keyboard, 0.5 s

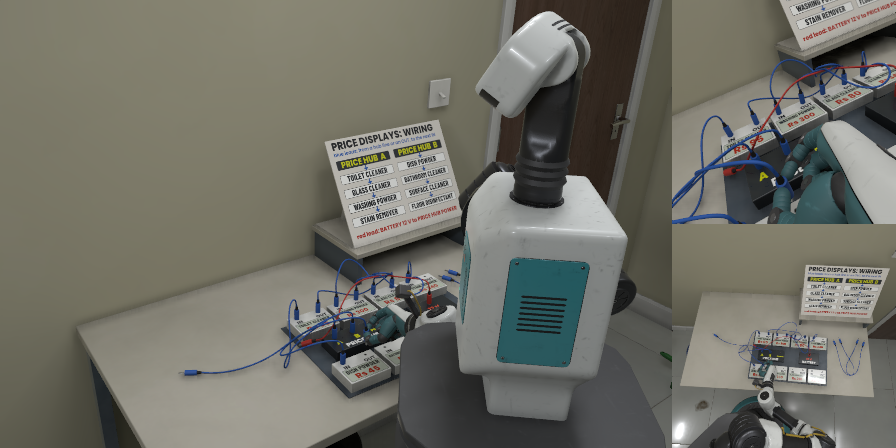R 76 816 1176, -77 63 11, 13 -1 99, 2, tips 17 35 107, 19 58 107, 7 45 62, -10 43 56, -22 42 50. Base. Camera 899, 1 42 91, 100 -2 0

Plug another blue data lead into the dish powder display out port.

> f22 w1 k1 j1 x2
